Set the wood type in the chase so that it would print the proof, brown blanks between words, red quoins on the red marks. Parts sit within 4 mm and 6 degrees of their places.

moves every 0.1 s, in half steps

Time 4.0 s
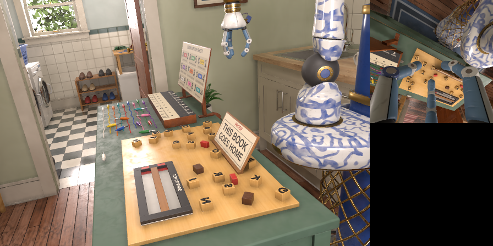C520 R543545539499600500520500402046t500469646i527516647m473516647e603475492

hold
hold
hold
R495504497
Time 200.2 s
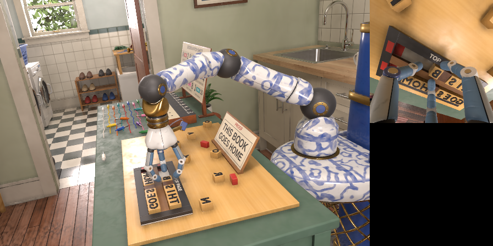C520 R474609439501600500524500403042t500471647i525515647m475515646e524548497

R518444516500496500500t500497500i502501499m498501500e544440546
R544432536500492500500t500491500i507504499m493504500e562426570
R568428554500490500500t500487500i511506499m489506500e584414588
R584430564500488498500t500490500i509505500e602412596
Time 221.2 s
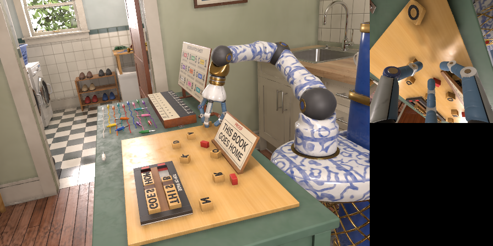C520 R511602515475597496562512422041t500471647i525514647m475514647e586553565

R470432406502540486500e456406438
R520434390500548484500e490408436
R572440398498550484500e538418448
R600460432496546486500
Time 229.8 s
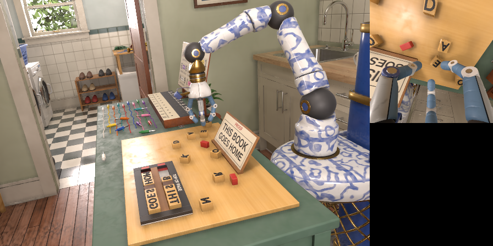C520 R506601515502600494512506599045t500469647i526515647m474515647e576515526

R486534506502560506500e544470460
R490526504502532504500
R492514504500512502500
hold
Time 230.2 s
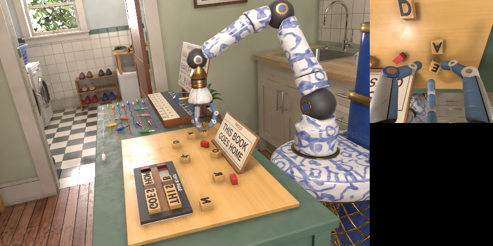C520 R506606516499600495534505594045t500469647i526515647m474515647e575515524

hold
R494500500500500502500
hold
hold
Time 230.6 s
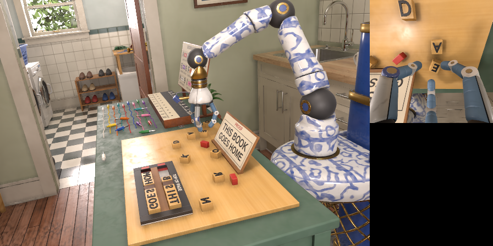C520 R506606516498600495534505594045t500469647i526515647m474515647e575514523

hold
hold
hold
R494502502
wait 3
R492502502500490500500
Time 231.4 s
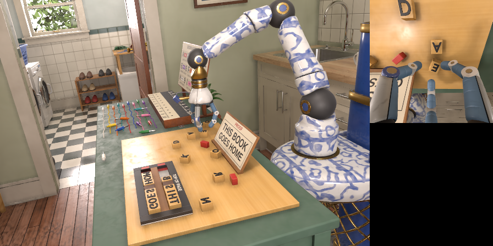C520 R506606516498600495534505594045t500469647i526515647m474515647e576514523

R494506502500480500500
R494512502498478500500
R494518500498482500500
R494524500
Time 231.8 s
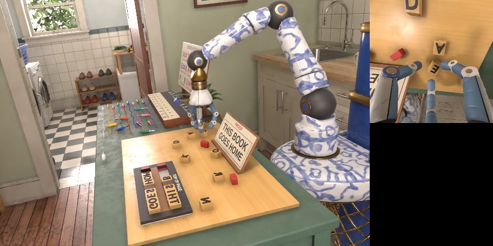C520 R506608516499600495520505598045t500469647i526515647m474515647e575516525

R494526500t500503500i498499500m503499500
R494520500500500500500t500509500i493496500m507496500
R492512500t500512500i490494500m511494500
Rt500501499i498499499m502499499
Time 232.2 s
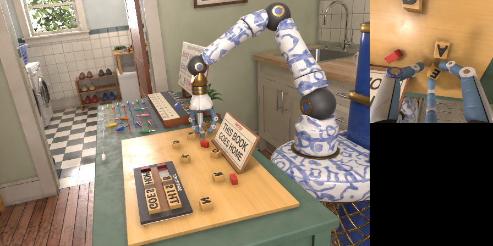C520 R506612516500600495519505598033t500477647i522512647m478512647e573517526

R494502502t500503498i495497497m506497497
Rt500502498i493498496m507497496
Ri493497498
Ri493498498
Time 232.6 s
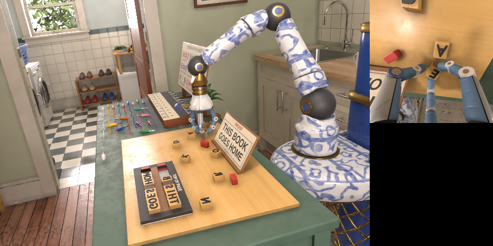C520 R506612516500600495519505598028t500480645i521510645m479510646e573517526

hold
hold
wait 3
R494500500
R494490500e550478486
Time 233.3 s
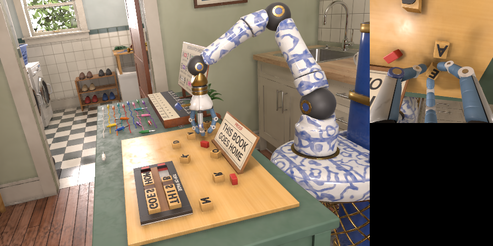C520 R506612516500600495519505598028t500480645i521510646m479510646e573517526

R492478498500496500500
R488466492500484500500
R482460482498468500500
R472466464500440498500
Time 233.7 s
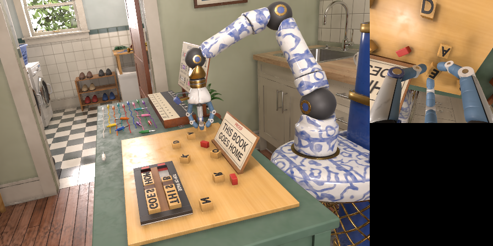C520 R505604513501600495500505600028t500480645i521510646m479510646e574516526

R464478446502414496500e502504508
R456492434502400496500e484514516
R452498434502396496500e476516510
R450500432502396498500e472516504
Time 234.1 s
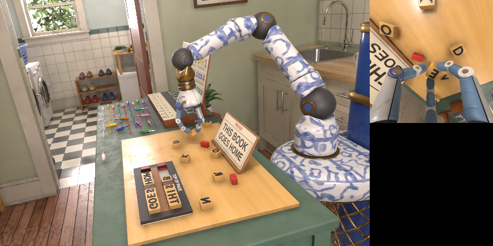C520 R496602499506600501431504573028t500480645i521510646m479510646e561523529

R450502432502394498500e472518500
R448502436504394500500e474516496
R446500436504394502500e476514492
R444500436504394502500e478514490
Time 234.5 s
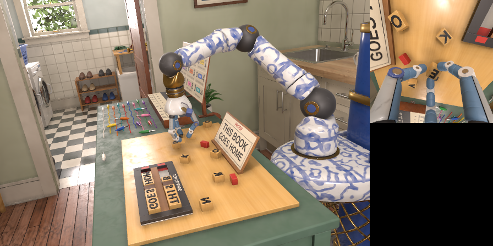C520 R486602485503600508400503500028t500480645i521510646m479510646e546533525

R442502436504394502500e480512488
R440502436502394502500e482512488
R438500434502392504500e484512490
R434500434500392506500e484512488
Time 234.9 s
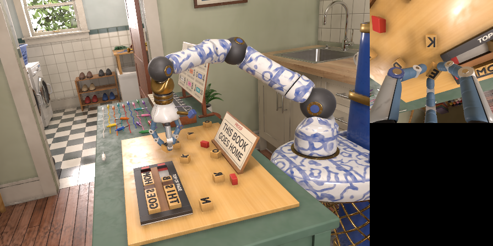C520 R473602471494599509431503428028t500480645i521510646m479510646e534542518

R432502432500394506500e484514488
R434504432500396506500e486514486
R436506434498398506500e488514488
R446514448498416504500e494512498
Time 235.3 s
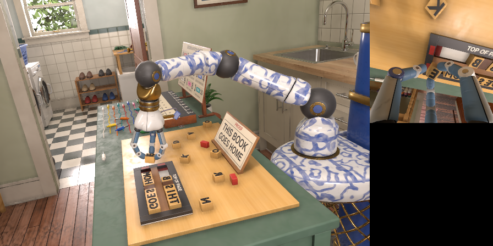C520 R460603457487599501500501400028t500480645i521510646m479510646e525551509

R460522464498440504500e500504510
R474522480498466504500
R486518490
R492510496
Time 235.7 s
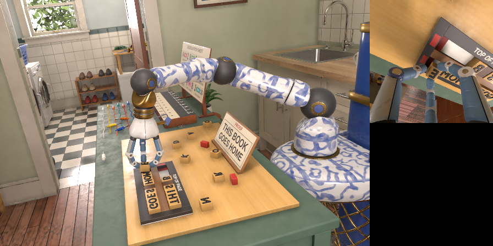C520 R457607453485599498522501402028t500480645i521510646m479510646e522556506

hold
R494502500
hold
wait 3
R492500498
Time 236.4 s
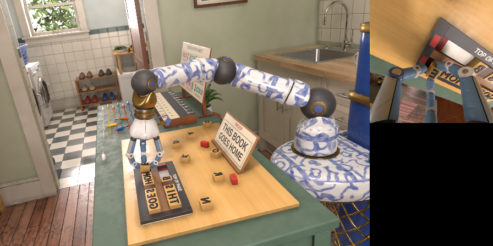C520 R457608453485599498521501402028t500480645i521510646m479510646e522556506

R490500498
hold
hold
hold
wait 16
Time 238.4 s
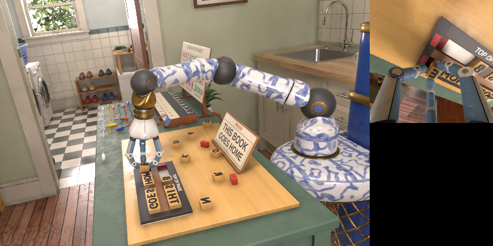C520 R457608453485599498521501402028t500480645i521510646m479510646e522556506

R496506496498496498500t500499501i495499499m505499499
R498510494496494498500t500501500i494499498m506499498
R498510494496496498500t500501500m507499498
R500508496
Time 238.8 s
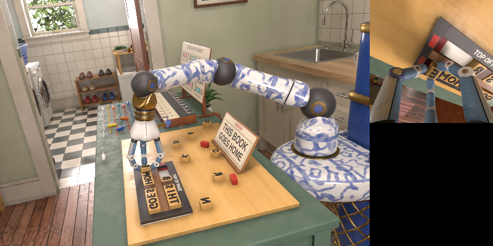C520 R458609453486599496524499403028t500481645i521510646m479510646e522557507

R498506496
R498504498
R494506496502500494500
R490506494502500490500
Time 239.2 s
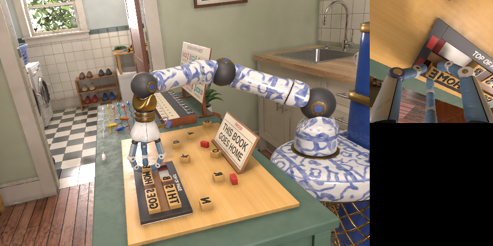C520 R458610452489599496524499403027t500481645i521510646m479509646e521557506

R488508492502500486500m507499498
R488508494504500484500i494499498
R488506494504498486500
R488504494502500492500
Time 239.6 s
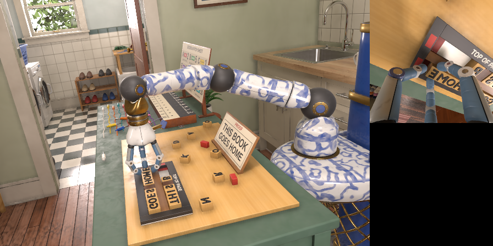C520 R457611451499600499525499403027t500481645i521510646m479509646e519561498

R490502496500500496500
hold
hold
hold
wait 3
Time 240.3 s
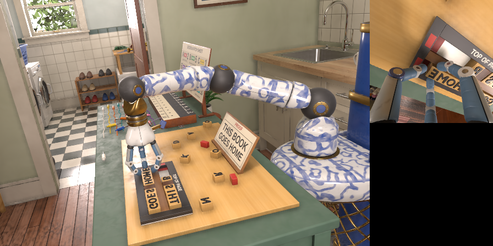C520 R457612451500600499525499403027t500481645i521510646m479509646e518561497

hold
Rt500499500m506500498
R490500498t500496500i498501499m503502499
Rt500492501i502504500m498504500
Rt500491502i504505501m496505501
Rm496505501
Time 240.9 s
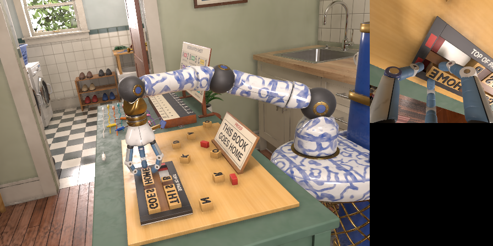C520 R457612451500600499525499403038t500473646i523513646m477513646e518561496

Ri503503501
Ri501501500
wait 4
R492500498
hold
hold
R492492498
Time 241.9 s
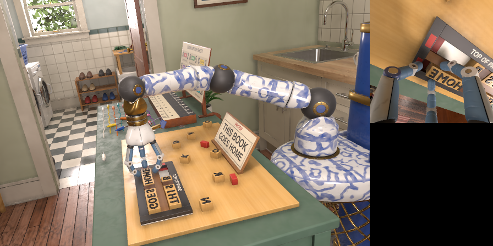C520 R457611451500600499525499403042t500471647i525515646m475515647e518561497

R492480500
R500470512500498500500
R510470530500496500500t500498500i502501500m498501500e530452570
R528480562500492500500e542452608
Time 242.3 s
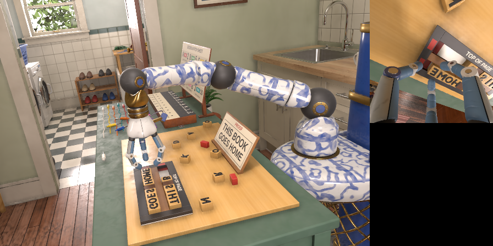C520 R460606455500600499526499403043t500471647i525515646m474515647e520558500

R544490590502490500500e560450638
R558498612502488500500e576452650
R564500620502486498500e592456646
R564502624502486498500e602462636
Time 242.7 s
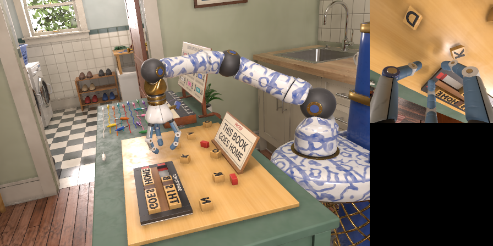C520 R472604477499600500534501406046t500469647i527516646m473516647e531552526

R564502624502486498500e610470624
R566502622502486498500e620476614
R566502622502486498500e626482602
R566500624504488498500e632490594
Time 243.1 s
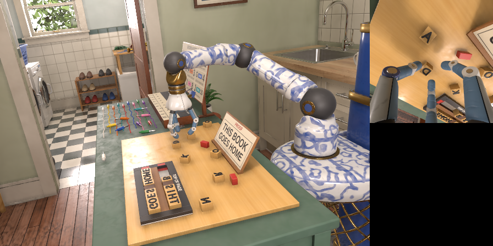C520 R488604504498600502544503410046t500469647i527516646m473516647e550551547

R564500624504488498500
R564502624502486498500
R564502620502486498500e640510562
R558504608502488500500e630516550
